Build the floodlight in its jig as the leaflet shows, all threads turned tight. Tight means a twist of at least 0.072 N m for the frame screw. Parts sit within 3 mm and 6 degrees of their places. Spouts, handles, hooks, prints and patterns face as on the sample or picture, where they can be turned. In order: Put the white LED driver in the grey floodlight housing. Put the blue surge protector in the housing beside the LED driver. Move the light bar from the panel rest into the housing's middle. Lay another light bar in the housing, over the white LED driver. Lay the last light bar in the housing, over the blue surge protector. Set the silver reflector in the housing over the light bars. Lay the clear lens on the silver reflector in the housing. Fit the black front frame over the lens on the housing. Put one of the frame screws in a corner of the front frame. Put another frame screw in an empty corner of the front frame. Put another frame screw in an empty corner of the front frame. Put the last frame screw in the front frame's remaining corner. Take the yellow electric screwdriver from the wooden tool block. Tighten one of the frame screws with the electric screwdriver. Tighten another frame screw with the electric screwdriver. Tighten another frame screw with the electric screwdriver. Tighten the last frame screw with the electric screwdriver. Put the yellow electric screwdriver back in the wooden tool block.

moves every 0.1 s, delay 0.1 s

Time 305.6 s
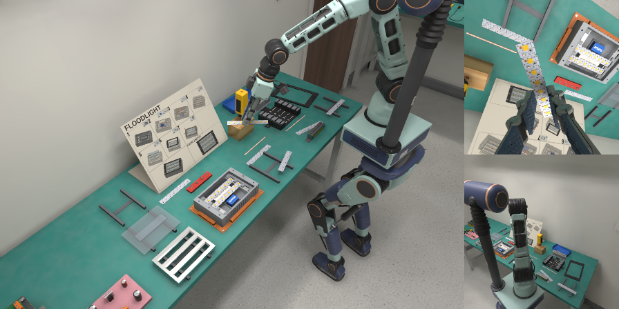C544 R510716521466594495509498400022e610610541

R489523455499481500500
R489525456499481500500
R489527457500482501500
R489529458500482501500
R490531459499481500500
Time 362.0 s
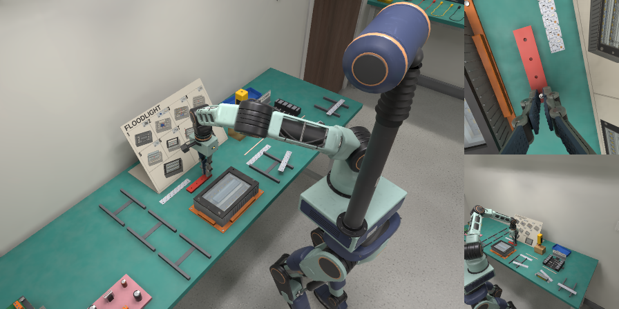C544 R471769511501600500423501563008e514655448

R517467505e512477495
R530466503e517471492
R541472497e522467489
R546482489500500500500e524469486
R544492483e522474485
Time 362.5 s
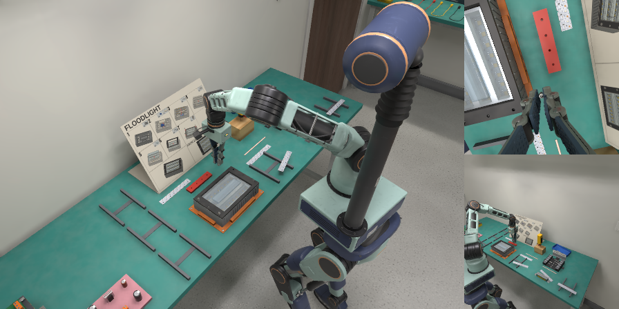C544 R489753510499600500423500564008e524638443

R532503485e513486491
R519510492e504496497
R508509498e499502500
R503503499e499502500
Re499502500
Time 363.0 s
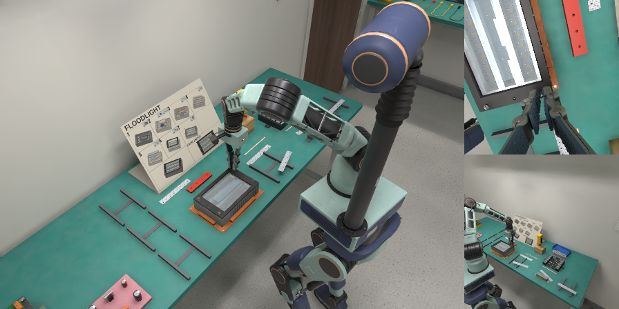C544 R499755506500600500423500564008e528634441

R500500500
hold
hold
R499502500
R499504500
R499506500
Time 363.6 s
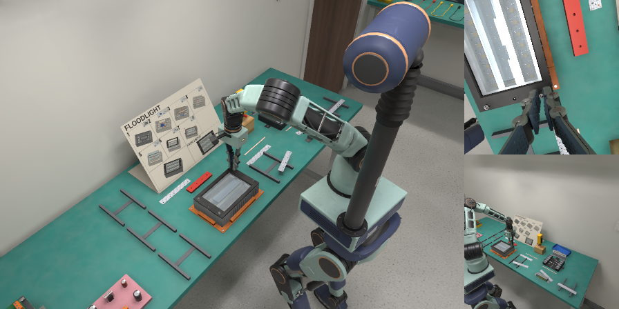C544 R498756506500600500423500563008e528635441

R500507500
R500505501
R500502501
hold
hold
R500502501500500500509
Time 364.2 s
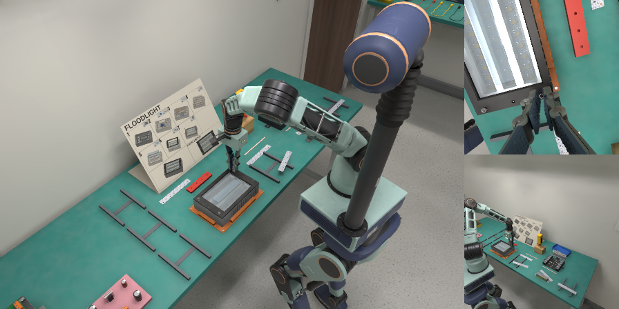C544 R498757506500600500423500563008e527635441

hold
hold
hold
R500498500
R500492500
